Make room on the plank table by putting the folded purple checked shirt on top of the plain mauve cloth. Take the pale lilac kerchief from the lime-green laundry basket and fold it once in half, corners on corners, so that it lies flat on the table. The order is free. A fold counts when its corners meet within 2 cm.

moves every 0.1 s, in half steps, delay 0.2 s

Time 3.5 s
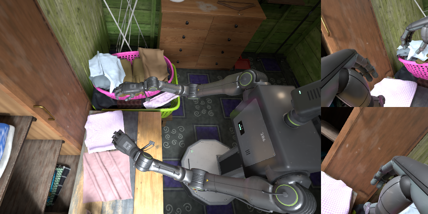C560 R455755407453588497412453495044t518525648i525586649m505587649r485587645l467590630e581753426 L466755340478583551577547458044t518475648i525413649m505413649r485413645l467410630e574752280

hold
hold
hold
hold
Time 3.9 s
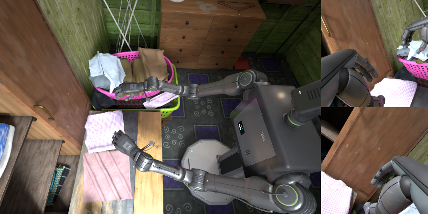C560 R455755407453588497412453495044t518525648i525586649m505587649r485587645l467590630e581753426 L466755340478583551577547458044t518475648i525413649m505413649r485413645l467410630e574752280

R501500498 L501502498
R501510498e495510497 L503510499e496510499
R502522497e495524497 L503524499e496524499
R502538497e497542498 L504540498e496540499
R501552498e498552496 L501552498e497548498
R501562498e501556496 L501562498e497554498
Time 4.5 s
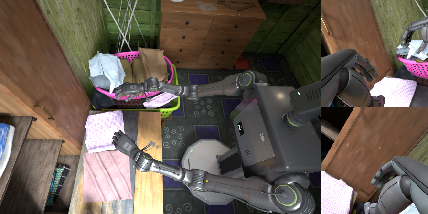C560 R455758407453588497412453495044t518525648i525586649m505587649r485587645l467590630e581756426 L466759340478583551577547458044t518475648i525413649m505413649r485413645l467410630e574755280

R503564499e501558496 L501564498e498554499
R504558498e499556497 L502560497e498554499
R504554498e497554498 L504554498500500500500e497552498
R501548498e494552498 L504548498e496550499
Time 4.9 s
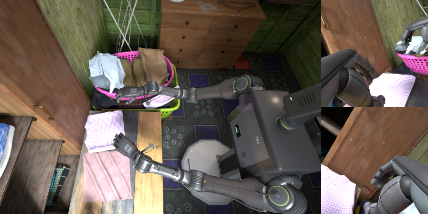C560 R455769407453588497412453495044t518525648i525586649m505587649r485587645l467590630e581765426 L466769340478583551577547458044t518475648i525413649m505413649r485413645l467410630e575764280

R501550498e494552498 L503550499e496550499
R501550498e494552498 L501550498e496550499
R501552498e497554498 L501552498e496552499
R501552498e497554498 L501552498e496552499
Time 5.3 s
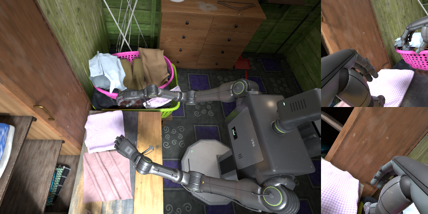C560 R455778407453588497412453495044t518525648i525586649m505587649r485587645l467590630e581774426 L466778340478583551577547458044t518475648i525413649m505413649r485413645l467410630e575773280

R501550498e496554499 L501550498e496552499
R503550499e496554499 L501550498e496552499
R503550499e496554499 L501552498e496552499
R503552499e497554498 L501552498e497554498
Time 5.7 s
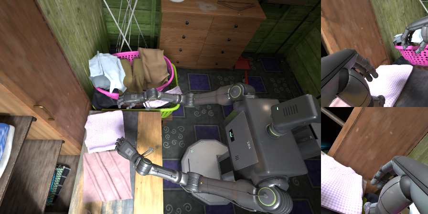C560 R455786407453588497412453495044t518525648i525586649m505587649r485587645l467590630e581783426 L466787340478583551577547458044t518475648i525413649m505413649r485413645l467410630e575782280

R501550498e497554498 L503550499e496552499
R501542498e493550500 L503542499e494550498
R501528498e492540502 L503530499e493540500
hold
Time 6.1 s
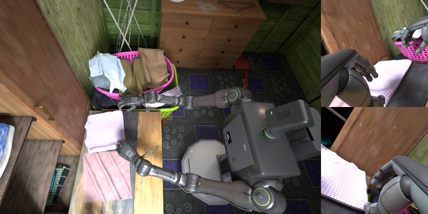C560 R455795407453588497412453495044t518525648i525586649m505587649r485587645l467590630e581792426 L466795340478583551577547458044t518475648i525413649m505413649r485413645l467410630e574791280

hold
hold
L502500497
hold
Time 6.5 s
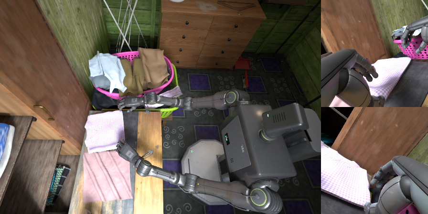C560 R455797407453588497412453495044t518525648i525586649m505587649r485587645l467590630e580795426 L466797340478583551577547458044t518475648i525413649m505413649r485413645l467410630e574794280

hold
R501500498 L501500498
R497506498501500496500 L498504503499498497500
R491514499501498491500 L490512510497498493500
R478526500502498482500 L481524521493496488500
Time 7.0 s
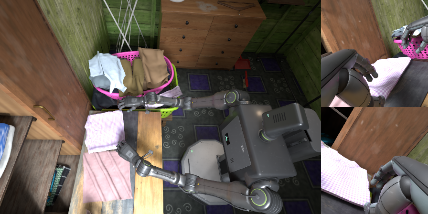C560 R455797407453588497412453495044t518525648i525586649m505587649r485587645l467590630e580795426 L466798339478583551577547458044t518475648i525413649m505413649r485413645l467410630e574794280

R467540502502496475500 L473536530490494483500
R457548502502496468500 L466546535489492481500
R457552502502496465500 L463550537489490478500
R463550501501496470500 L466550532489490481500
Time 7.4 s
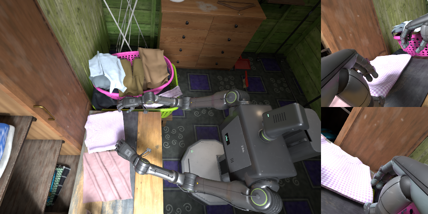C560 R452802408462593498408462493044t518525648i525586649m505587649r485587645l467590630e573791424 L463802343483586548582540458044t518475648i525413649m505413649r485413645l467410630e569790282

R471546500502498475500 L472544524490492483500
R478540500502498482500 L480538515492494487500
R485532497502500487500 L487532508495496489500
R489524498501500491500 L493526503
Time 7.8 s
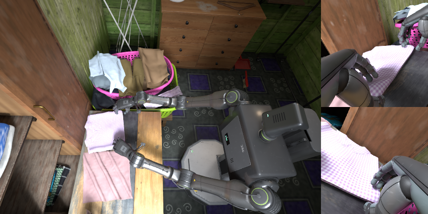C560 R446812408479598498403479491044t518525648i525586649m505587649r485587645l467590630e564785421 L458811348491590542587527460044t518475648i525413649m505413649r485413645l467410630e563782285

R494516498 L496518502498498496500
L498512499
hold
Lt499500500
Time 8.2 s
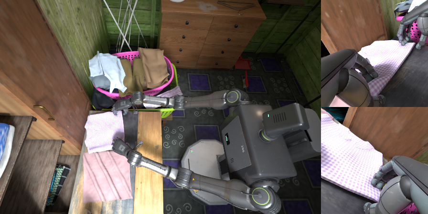C560 R444814408484599499402484491044t518524648i525586649m505586649r485587645l467590630e561783420 L456814349494591540589523461044t518475648i525413649m505413649r485413645l467410630e560780286

hold
Rt500502500
Ri500501501
Rt500504500i500498500m500497500r500496500l500497500 Lt499497500i500503500m500503500r500503500l500503500
R500512500499500504500t500505500i500495500m500496500r500495500l500495500 L500510500502500504500t499496500i500504500m500505500r500505500l500505500
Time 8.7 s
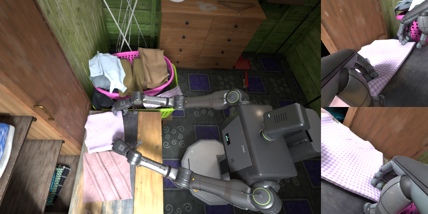C560 R444814408485599499402485491045t518524648i525586649m505586649r485587645l467590630e560782419 L456814349494592540589522461044t519476648i525413649m505413649r485413645l467410630e560780286

R500510500499500509500i500494500m500496500r500495500l500495500 L500508500504502508500i500504500m500505500l500505500
R500508500499500512500i500495500m500496500r500495500l500495500 L500506500505502511500t499497500i500504500m500505500r500505500l500505500
R500506500500502514500t500505500i500495500m500496500r500495500l500495500 L500504500507504512500t498497500i500504500m500505500r500505500l500505500
R500506500500502514500i500494500m500496500r500495500l500495500 L500504500507504512500t498497500i500504500m500505500r500505500l500505500
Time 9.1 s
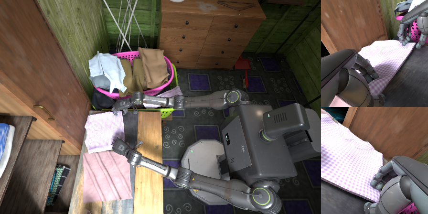C560 R444814408482598498402482490038t518525648i525581649m505581649r485581645l467584630e561783420 L456814349492591541588526460035t520472648i525418649m505419649r485418645l467416630e561781285

R500506500499500516500t500505500i500495500m500496500r500495500l500495500 L500504500507504512500t498497500i500504500m500505500r500505500l500505500
R500506500499500516500t500505500i500494500m500496500r500495500l500495500 L500504500507504512500t499497500i500504500m500505500r500505500l500505500
R500508500498500518500t500505500i500494500m500496500r500495500l500495500 L500504500508504513500t499497500i500504500m500506500r500505500l500505500
R500508500498500518500t500505500i500494499m500496500r500495500l500495500 L502506501507504514500t499497500i500505500m500506499r500505500l500505500
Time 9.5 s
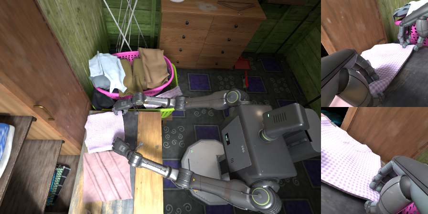C560 R443814408475597498404475491027t518530648i525574650m505577649r485574645l467577630e564786420 L455814350487589544585533459026t519468648i525423649m505425649r485424645l467422630e562782285

R502508501499500519500t500504500i500494499m500496500r500495500l500495500 L502506501509504516500t499497500i500505500m500506499r500505500l500505500
R500508500499500519500t500504500i500494500m500495500r500495500l500494500 L502506501509504516500t499496500i500505500m500505500r500505500l500506500
R500508500499500516500t500504500m500495500r500495500l500494500 L500506500508504513500t499496500i500505500m500505500r500505500l500506500
R500508500498500513500t500504500i500495500m500495500r500495500l501494500 L501506498508504510500t499496500i500506500m500505500r500505500l500506500
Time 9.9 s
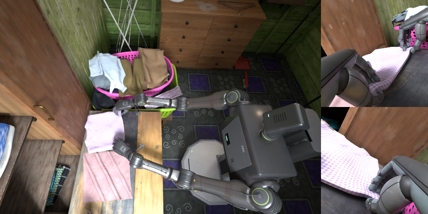C560 R443814408466594497407465491016t518536648i525567649m505572649r485568645l467570630e568789421 L455814350481586548581541459016t519464648i525429649m505431649r485430645l467428630e564785284

Rt500504501i500493500m500494500r500495500l501494500 L501506498504502508500t499496501i500506500m500506500r500505500l500506500
R500508500500502507500t500504500i500493499m500494499r500495500l500494500 Lt499495500i500507499m500506499r500505500l500507499
R501508498t500501500i500493498m500493499r500494500 L503506499502500501500t499499500i500509499m500507499r500505500l500507499
Rm500493499 Lt499499499i500509499m500507499r500506500l500506499
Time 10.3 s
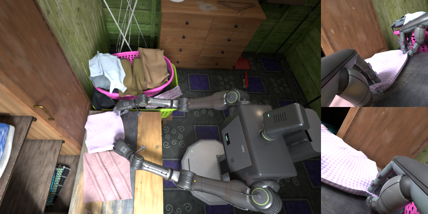C560 R442814408460592496409460491008t518539648i525562650m505567650r485561645l467562630e570790421 L454814350477583550578547459010t519463649i525433650m505436650r485435645l467435630e565786283

R501508498500500500500i500498499 Lt499494499i500505499m500502499r500506499
Rm500493499 Lt500485497i499508497m500504498
Rt501510498i499495499m500496498 Lt501476494i499510496m501506497
Rt502518495i499490497m501494496 Lt502471491i499513495m501508496r501504498l501501500
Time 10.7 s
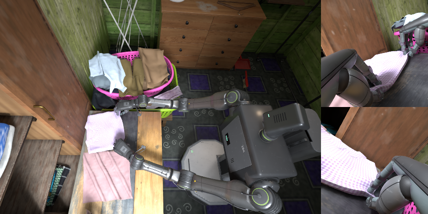C560 R442814408459591496409459491007t517538648i526562650m504563651r485557645l467560630e570791420 L454813351476583551578547459008t518464649i525438650m504438650r485440645l466439630e565786283

Rt503525492i498487495m501492495 Lt502471491m501509496
Li498512495
hold
Ri500487495 Lt502472491
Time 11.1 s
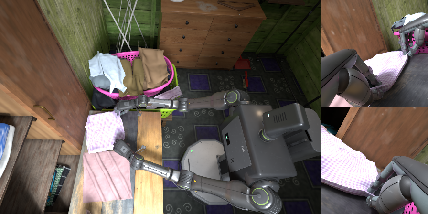C560 R442814408459591496409459491005t517540648i524561650m505564650r485557645l467560630e570791420 L454813351476583551578548459004t518462649i526441649m505439650r485440645l467439630e565786283

Lr500503499
hold
Li499512495m500509496
hold
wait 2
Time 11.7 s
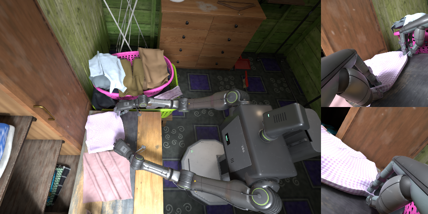C560 R442814408459591496409459491005t518540648i526561650m505564650r485557645l467560630e570791420 L454813351476583551578548459003t518461649i525441649m504440650r484440645l467439630e565786283

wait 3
R503500499 L503502495
R501492498500500500500 L502494494501500498500
R499474497501500503500 L500478493502500501500
R496456495499500504500 L498460492502500504500
R493434493499500509500 L494436491504500508500r501503499
R490418490498500513500 L489418488507500512500t502477494i499508497m501507497
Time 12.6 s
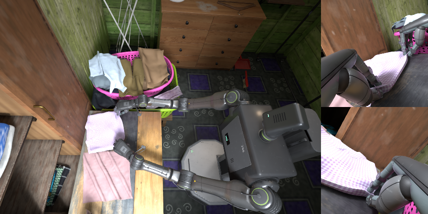C560 R442812407459591496409458491003t518541648i526561650m505563650r485557645l467560630e570790421 L454812350476583551578548459003t517462649i525441649m504440650r485441645l467440630e565786283

R485404490499500516500 L485402487509500516500t501483495i500506498m501506497r500501500
R481396489499500519500 L480396487510500517500t501482495
R479392488498500521500 L480392487510500517500m501506497
R480396487498500521500 L480398487510500517500r501502499
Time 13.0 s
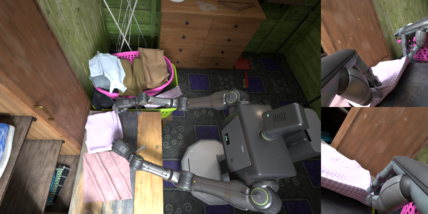C560 R439799406452588496413452492003t518541648i526561650m505563650r485558645l467560630e568788422 L451799349471579554574554461004t517462650i525441649m504440651r485441645l467440630e564785282

R485416490499500516500 L483416489507500514500t501482495
R488436492499500512500 L488438492507500512500
R493464496500500507500 L493462496
hold
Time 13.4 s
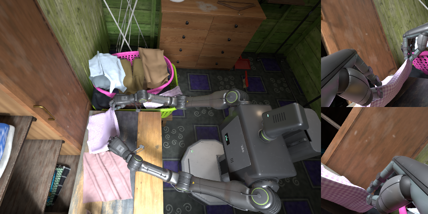C560 R436783404444582495418443492003t519541648i526561650m505563650r485558645l467560630e565785423 L448783347464574557569562464004t518462650i526441649m504440651r485442645l467440630e561783280

R501492498
hold
hold
L504498498
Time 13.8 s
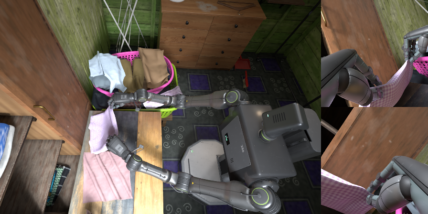C560 R435780404442581495419441492003t519541648i526561650m505563650r485558645l467560630e564785423 L447780347463572558568564464004t518462650i526441649m504440651r485442645l467440630e560782280

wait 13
R499488497 L499490497
R496480495 L496480495
R491464492501500503500 L491464492501500503500
R487450491 L488450489
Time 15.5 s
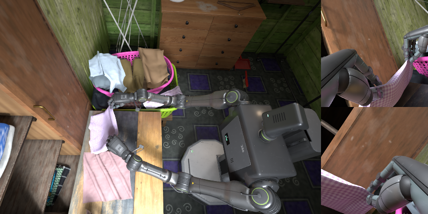C560 R435780404442581495419441492003t519541648i526561650m505563650r485558645l467560630e564784423 L447780347463572558568564464004t518462650i526441649m504440651r485442645l467440630e560782279

R482432488499500504500 L482432488502500504500
R476416486499500504500 L477416484502500504500
R472402481500500507500 L470404480503500507500
R468396476500500507500 L468396476503498507500
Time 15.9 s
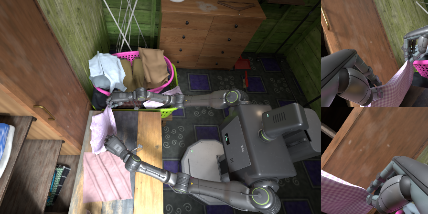C560 R432772403441580494420440492003t519542648i526561650m505563650r485558645l467560630e559780423 L444772345462571559567565465004t518462650i526441649m504440651r485442645l467440630e555778277

R466398465500498507500 L464398464503496507500
R467406453498496506500 L464404454501494506500
R467420439498494506500 L463418436498490506500
R467434424496492507500 L462434424496486507500
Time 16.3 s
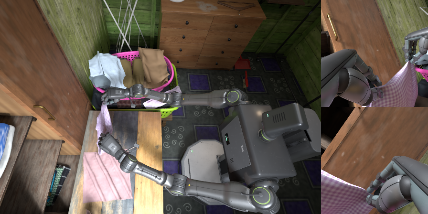C560 R426756399438578494422437492003t519542648i526561650m505563650r485558645l467560630e551772420 L438756341459569559565568466004t518462650i526441649m504440651r486442645l467440630e548770273

R470450409496490507500 L464450408494482506500
R470464398494486506500 L464464396494480506500
R473476387495486504500 L465476387492480504500
R473486383495484504500 L467486381492478504500
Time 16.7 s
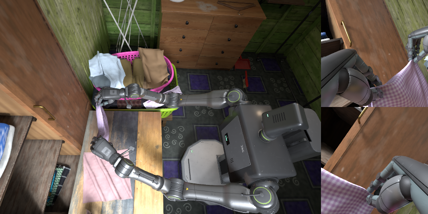C560 R420746386436576489425435490003t519542648i526561650m505563650r485558645l467560630e544766411 L431746329453569554566569470004t518462650i526441649m504440651r486442645l467440630e544766265

R477494381496486502500 L468494379492480504500
R480498380496486502500 L471498379492480504500
R481502381496486502500 L474502381492480502500
R481504381494486501500 L476504382492480502500
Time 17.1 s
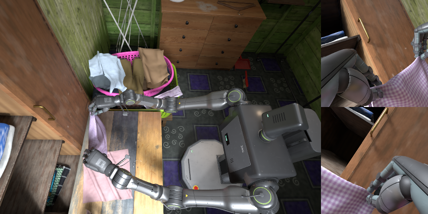C560 R416744367436575482427434485003t519542648i526561650m505563650r485558645l467560630e540764399 L425744309445570545568569474004t518462650i526441649m504440651r486442645l467440630e543765255

R483508382494486501500 L476506382492482502500
R484508385494486501500 L476508382492482502500
R484510388494488501500 L476508385492482502500
R484510392496488502500 L478510391492482502500
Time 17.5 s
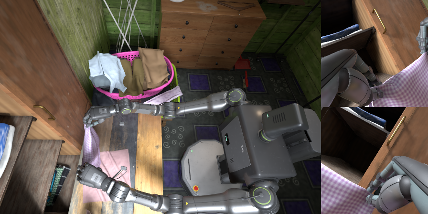C560 R413745347438574475428433482002t519542648i526561650m505563650r485558645l467560630e537760387 L421745289441572536570569478004t518462650i526441649m504440651r486442645l467440630e543764244

R486510403497490501500 L480510402493484503500
R486510418497490501500 L481512417494488501500
R489510437 L485510437494490501500
R491510453497494501500 L488510451494492501500
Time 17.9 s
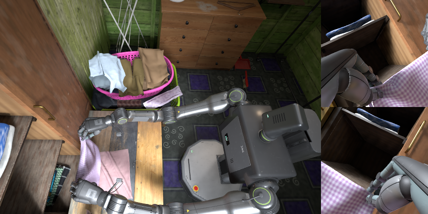C560 R410748329439573469430432478002t519542648i526561650m505563650r485558645l467560630e535756377 L417747271437573528571568482004t518462650i526441649m504440651r486442645l467440630e544763236

R496510471 L491506470
R496506485 L495506482
hold
R501500498 L501500498500498500500
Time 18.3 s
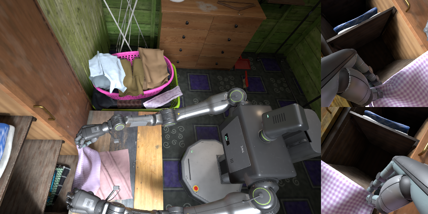C560 R408750321440573466430432477002t519542648i526561650m505563650r485558645l467560630e534753373 L414749263436573524571568484004t518462650i526441649m504440651r486442645l467440630e544762233

hold
hold
hold
hold
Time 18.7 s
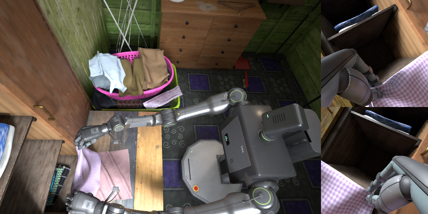C560 R407750321440573466430432477002t519542648i526561650m505563650r485558645l467560630e534753373 L414750262436573523572568484004t518462650i526441649m504440651r486442645l467440630e544762233

hold
R505496503 L502496504
L503494507
hold
R505498503
hold
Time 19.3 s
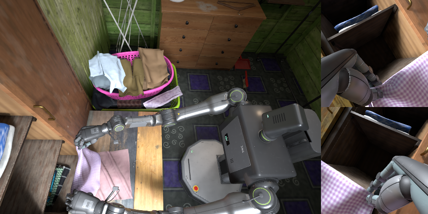C560 R407750321440573466430432477002t519542648i526561650m505563650r485558645l467560630e534753373 L414750262436573523572568484004t518462650i526441649m504440651r486442645l467440630e544762234

hold
R503496502
hold
hold
